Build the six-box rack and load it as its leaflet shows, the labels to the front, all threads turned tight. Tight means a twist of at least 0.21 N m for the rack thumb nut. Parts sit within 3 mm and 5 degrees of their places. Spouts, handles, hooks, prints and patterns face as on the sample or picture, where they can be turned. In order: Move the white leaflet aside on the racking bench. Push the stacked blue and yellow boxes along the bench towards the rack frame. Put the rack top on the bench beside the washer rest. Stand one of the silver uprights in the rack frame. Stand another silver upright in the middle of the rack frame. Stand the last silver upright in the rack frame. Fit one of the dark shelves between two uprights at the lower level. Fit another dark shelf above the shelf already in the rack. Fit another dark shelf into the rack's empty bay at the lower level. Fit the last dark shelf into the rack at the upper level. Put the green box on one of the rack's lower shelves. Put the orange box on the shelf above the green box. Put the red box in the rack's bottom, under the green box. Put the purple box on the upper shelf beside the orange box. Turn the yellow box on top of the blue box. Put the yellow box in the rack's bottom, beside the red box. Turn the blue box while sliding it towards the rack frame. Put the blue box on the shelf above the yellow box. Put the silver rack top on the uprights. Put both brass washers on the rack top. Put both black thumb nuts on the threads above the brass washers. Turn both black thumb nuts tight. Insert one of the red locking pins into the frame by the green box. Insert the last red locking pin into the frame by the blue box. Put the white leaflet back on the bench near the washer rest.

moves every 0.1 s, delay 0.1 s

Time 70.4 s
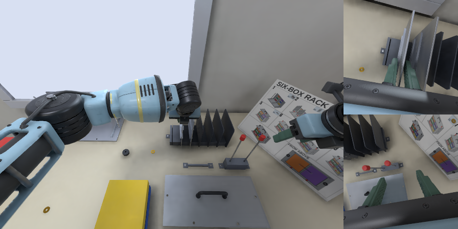C544 R581587310500593537600500499066e637559242 L506612354500591542600500499003e434558305 E500544

hold
hold
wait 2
L500490501
L500480501
L499473501
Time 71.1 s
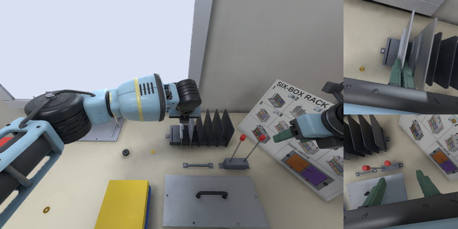C544 R581586310500593537600500499066e637558242 L506608354500591542600500499003e433556305 E500544

L495474499
L482477498
L468482496e467489499
L456485494e456490497
L451485493e451491493
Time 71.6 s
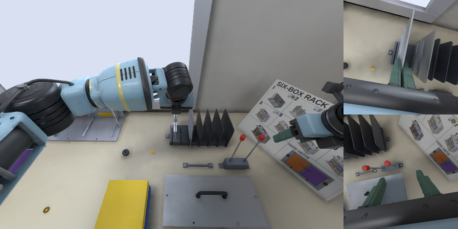C544 R581586310500593537600500499066e637558242 L493597352501591542600500499003e420550305 E500544

L449485492e451493490
L449483493e451492486
L448485493e453494483
L448484493e455493480
L448484492e456494477
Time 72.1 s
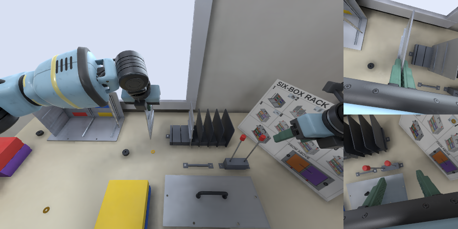C544 R581586310500593538600500499066e637558242 L465589348501591542600500498003e394547297 E500544

L449484492e458494475
L449484493e461495473
L448484493e462495470
L448483492
L449485492
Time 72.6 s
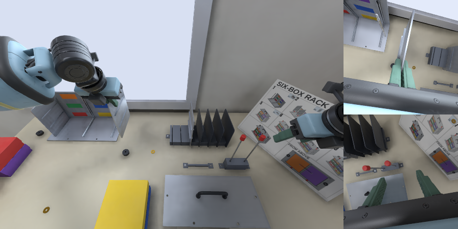C544 R581586310500593537600500499066e637558242 L437580344501591542600500498003e373544281 E500544

L449484495
L448484499
L448485504500499501500
L449485509e485496477
L451485516
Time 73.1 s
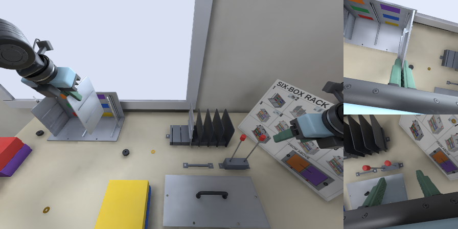C544 R581586310500593537600500499066e637558242 L410572345501591541600500499003e361543267 E500544

L454485522
L458487528
L461488532
L465489535
L469490536
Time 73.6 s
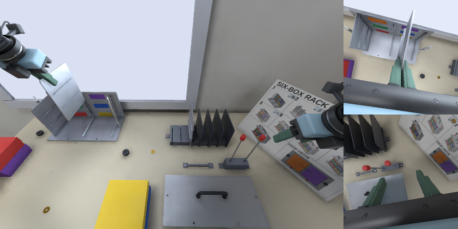C544 R581586310500593537600500499066e637559242 L387566360501591541600499499003e363542269 E500544

L476492530501500501500
L484494522
L492496512
hold
hold
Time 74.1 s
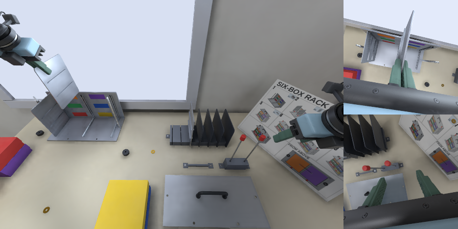C544 R581586310500593537600500499066e637559242 L379563370501591542600500498003e368540276 E500544

hold
L502505498e497500496
L503511497501499499500e494503493
L502514498e495505495
L501513499501500500500
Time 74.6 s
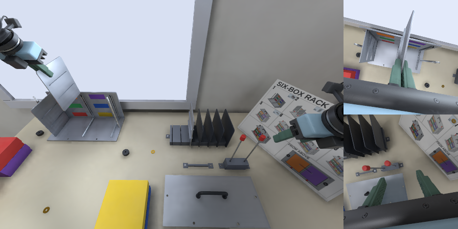C544 R581586310500593537600500499066e637558242 L380567369501590543600499500003e366541274 E500544

L501506500
hold
L500499500
hold
L500501500
L500511500
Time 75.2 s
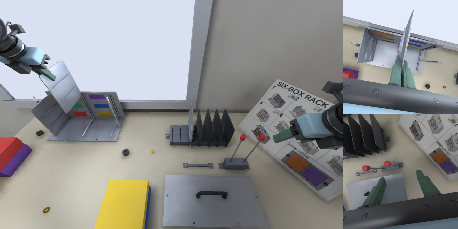C544 R581586310500593537600500499066e637558242 L380569370501590543600500499003e366542274 E500544

L500522500
L500534500
L500542499
L500547499
L500546499500501499500e497514496
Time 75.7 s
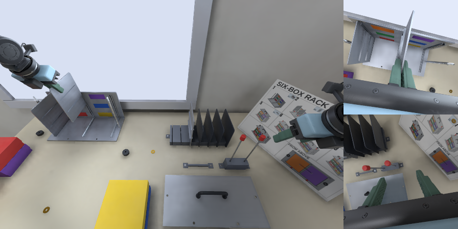C544 R581586310500593537600500499066e637558242 L380589370500590543600500499003e364550272 E500544

L500543500e499512498
L501539500e500512499
L502529500
L502520501
L501513502
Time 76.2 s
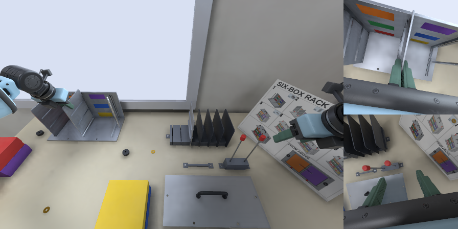C544 R581586310500593537600500499066e637558242 L380607370501590543600499500003e364556271 E500544

L501511502
L501505502
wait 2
L502499503
hold
L501499504
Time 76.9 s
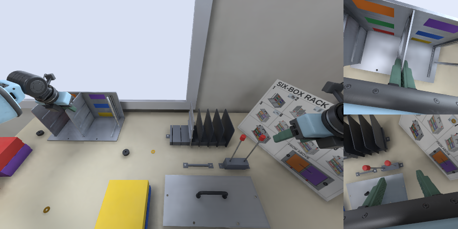C543 R581586310500593538600500499066e637559242 L380611371501590543600499500003e365557272 E500544

hold
hold
hold
L501499501
L500500500500500500521
hold
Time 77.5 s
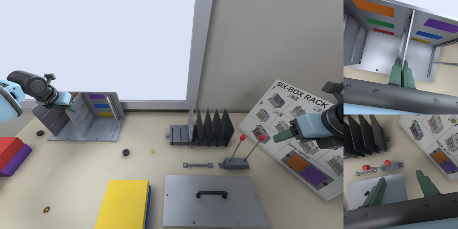C543 R581586310500593537600500499066e637558242 L380610371501590543600499499005e365557272 E500544

hold
hold
L500498498
L500490496
L502480493
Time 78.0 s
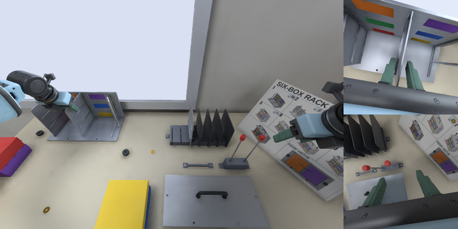C544 R581586310500593537600500499066e637559242 L380610370501591542600499499024e364557271 E500544

L510472487501501500500
L522470483
L535478485500500500500
L549487490e504493507
L552493492
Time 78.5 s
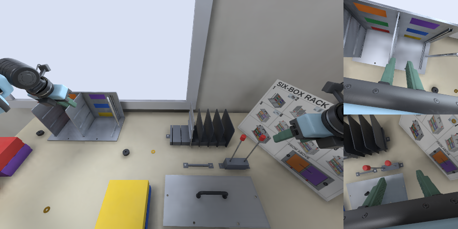C543 R581586310500593537600500499066e637559242 L391597363501590543600499499024e362552269 E500544

L552492492
L552492492
L552493491
L552493491e517495520
L552493492e519494521
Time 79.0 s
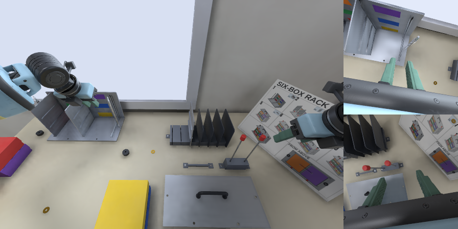C544 R581586310500593537600500499066e637558242 L419593358501590543600500499024e369551278 E500544

L552493492e523495523
L552495491e525497523
L552495491e527497523
L551497492e530498523
L552498492e532498522
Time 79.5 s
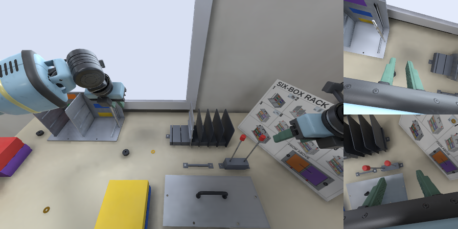C544 R581586310500593537600500499066e637559242 L447590353500590543600500499024e384549291 E500544

L551498492500500499500e534498521
L550501491e536499519
L551501491e539499518
L551502491e541499516
L551504491e544501515
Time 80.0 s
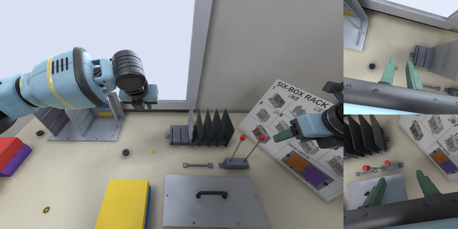C544 R581586310500593537600500499066e637559242 L475590348501590543600500499024e405548301 E500544

L551503492e544500512
L550503491e545500509
L550502491e546500506
L550503491e547501504
L549504492e546501501
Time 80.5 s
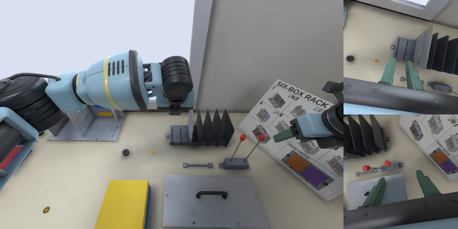C544 R581586310500593537600500499066e637559242 L502592344500590543600500499024e430548306 E500544

L546503492e544500498
L537501493500501500500
L526502495
L513501498
L504500500
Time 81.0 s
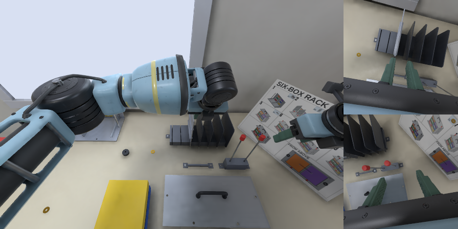C544 R581586310500593537600500499066e637559242 L522593340500591542600500498024e447548304 E500544

hold
L500500500
L499501501
L496507509
L492514518
L489520527
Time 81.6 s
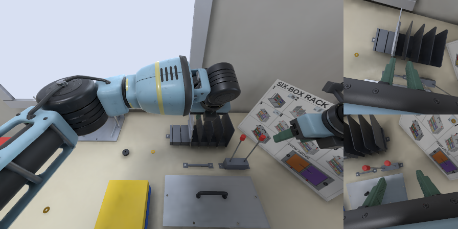C543 R581586310500593537600500499066e637559242 L521595343501591542600500498024e446550304 E500544

L487524531
L490525523
L494524512
L498522504e500509499
L500519501e501507499
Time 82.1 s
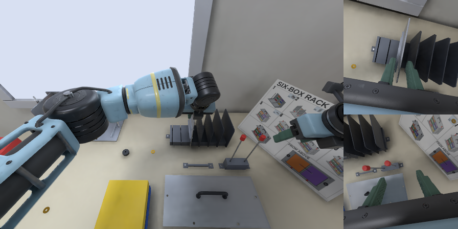C544 R581586310500593537600500499066e637558242 L517608354501591542600500498024e445557304 E500544

L501512500
hold
hold
L500499500499500500476
hold
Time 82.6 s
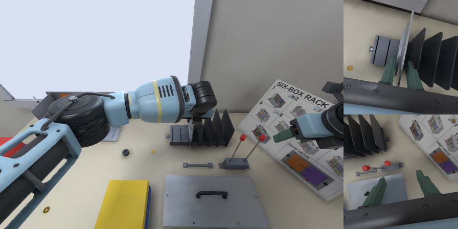C544 R581586310500593537600500499066e637559242 L517612354501591542600500498022e445559304 E500544

hold
hold
L500500500
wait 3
L500490500501500499500
L499480500
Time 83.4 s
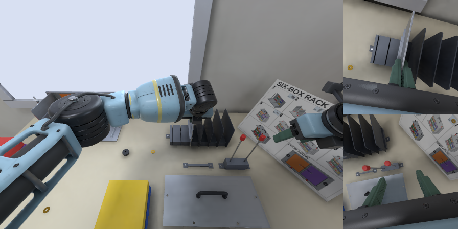C544 R581587310500593537600500499066e637558242 L517611354501591542600500499003e445558304 E500544

L499473500
L496473500501499500500
L484474502
L470476505e471486504
L458477507e461486503
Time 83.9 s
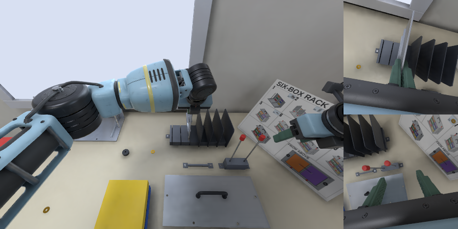C544 R581586310500593537600500499066e637558242 L510597355501590543600499499003e437551305 E500544

L453475507e457487500
L452474507e459487498
L452476507e459488495
L452475507e460489493
L452474507e462489491
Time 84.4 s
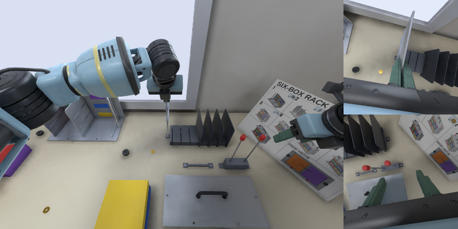C544 R581586310500593538600500499066e637558242 L484584359501590543600499499003e414545304 E500544

L451475507e464490490
L451474507e465489488
L452475507
L452474507
L452475507500500501500
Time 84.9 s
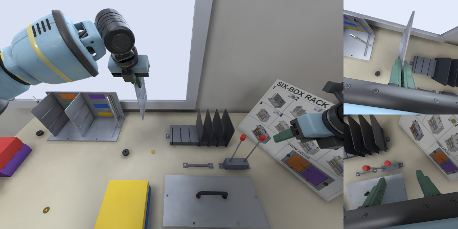C544 R581586310500593538600500499066e637558242 L458570362502590543600499499003e396540297 E500544

L451474507
L452474507
L452475507e479490485
L451475507e482489486
L452479507e484491487
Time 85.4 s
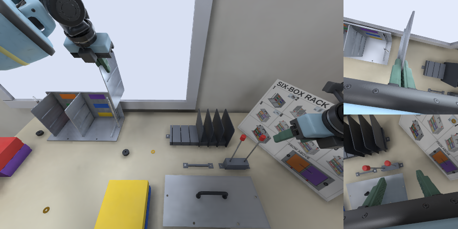C544 R581586310500593537600500499066e637558242 L432557366501591542600499499003e384535289 E500544

L456496506
L463513505
L478523503
L492522501
L500514500
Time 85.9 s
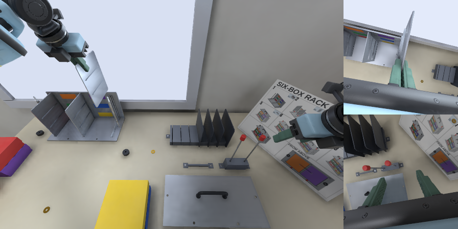C544 R581587310500593537600500499066e637558242 L416563369501590543600499499003e377539284 E500544

hold
hold
hold
L501505499
L502510499501500501500
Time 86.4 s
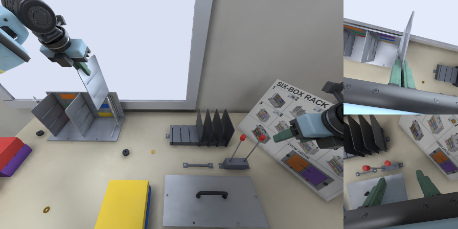C544 R581586310500593537600500499066e637558242 L416565369501590543600499499003e376540284 E500544

L502512499
L501510500
L500507500
hold
hold
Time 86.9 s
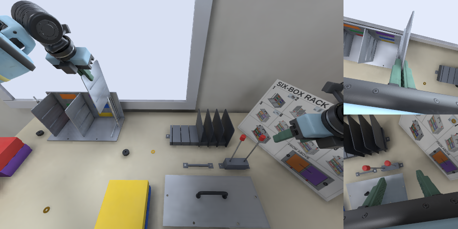C544 R581587310500593537600500499066e637559242 L417569369500590543600500499003e376542284 E500544

hold
L500510500
L500523500
L500536499e494513496
L500541500501501500500e494515495
L500545499e495518496
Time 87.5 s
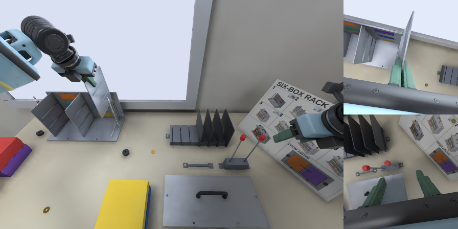C544 R581586309500593537600500499066e637558242 L417581368500590543600500499003e374548282 E500544

L501544500e497518497
L501545499e499518498
L501539500e500516498
L501530500500501499500e501512499
L501522500e501509500
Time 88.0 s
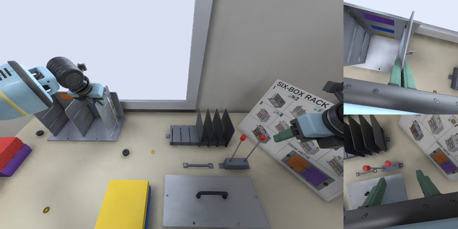C544 R581586310500593537600500499066e637558242 L417604369501590544600500499003e373557282 E500544

L501512502
L501511502
L501505502
hold
hold
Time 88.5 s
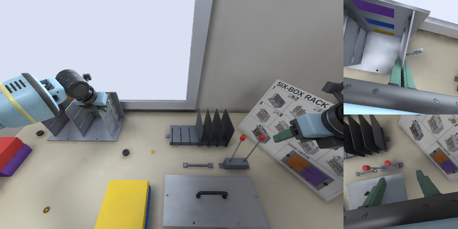C544 R581586310500593537600500499066e637559242 L416610370501590543600499499003e374559282 E500544

L502499503
L502499504
hold
hold
hold
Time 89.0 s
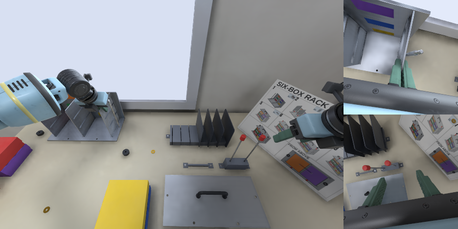C543 R581586310500593537600500499066e637559242 L417611370501591542600499499003e374559283 E500544

L501498503
L501498504
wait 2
L501499502
L501500500501500500521
L501501500
hold
